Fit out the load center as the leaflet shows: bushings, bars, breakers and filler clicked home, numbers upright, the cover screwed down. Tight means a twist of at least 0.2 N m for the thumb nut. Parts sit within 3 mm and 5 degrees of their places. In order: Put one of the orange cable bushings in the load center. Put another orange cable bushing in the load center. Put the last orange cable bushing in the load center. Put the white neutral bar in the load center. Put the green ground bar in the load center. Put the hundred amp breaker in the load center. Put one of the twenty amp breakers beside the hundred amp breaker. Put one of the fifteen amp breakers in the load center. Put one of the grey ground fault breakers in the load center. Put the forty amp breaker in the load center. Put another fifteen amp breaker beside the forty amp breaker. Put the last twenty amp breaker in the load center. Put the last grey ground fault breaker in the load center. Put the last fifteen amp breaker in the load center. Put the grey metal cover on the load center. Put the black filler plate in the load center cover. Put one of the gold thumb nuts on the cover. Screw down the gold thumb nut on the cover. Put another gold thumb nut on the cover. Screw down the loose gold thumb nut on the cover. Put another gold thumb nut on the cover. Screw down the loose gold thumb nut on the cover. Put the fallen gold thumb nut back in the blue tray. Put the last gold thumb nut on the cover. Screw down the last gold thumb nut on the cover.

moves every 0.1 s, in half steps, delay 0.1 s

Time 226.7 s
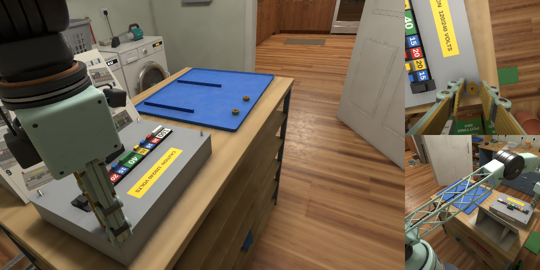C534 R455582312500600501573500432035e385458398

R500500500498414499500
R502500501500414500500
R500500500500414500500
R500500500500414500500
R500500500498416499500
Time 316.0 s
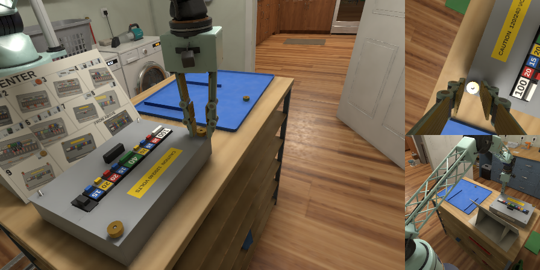C534 R493581384500600500402500518035e408436439

R500500500501416498500
R500500500501420498500
R500498500500448500500
R500500500500480500500
hold
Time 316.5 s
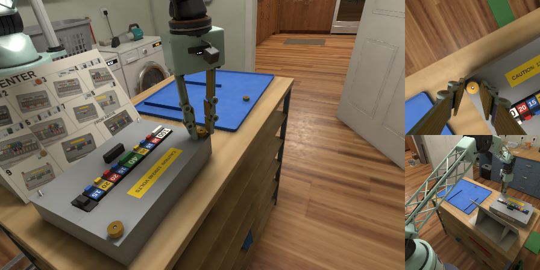C534 R493581384500600500409500458035e408436439

R500500500500500500500
hold
R500500500500500500465
hold
hold
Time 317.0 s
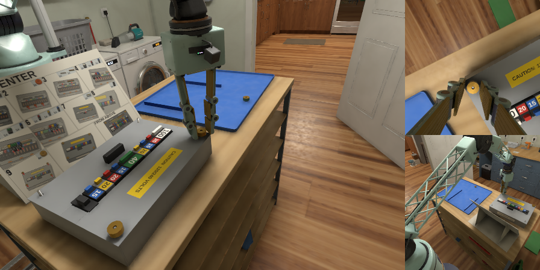C534 R493581384500600500410500457035e408436439

hold
hold
hold
R502498501500504500500
R502498501500530500500
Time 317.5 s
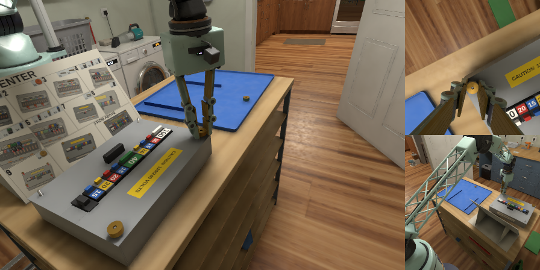C534 R493581384500600500410500457024e408436439

R502500501500562500500
R502500501500582500500
R502500501500586500500
R502500501500584500500
R502500501500584500500
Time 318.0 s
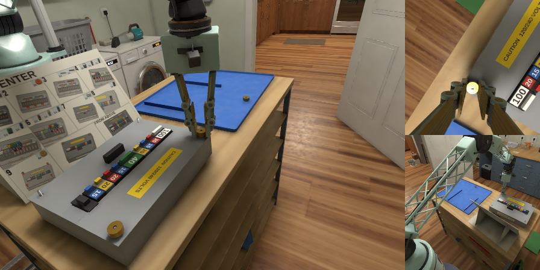C534 R493581384500600500401500515024e407436439

R502500501500586500500
R502500501500586500500
R502500501500584500500
R502500501500584500500
R502500501500572500500
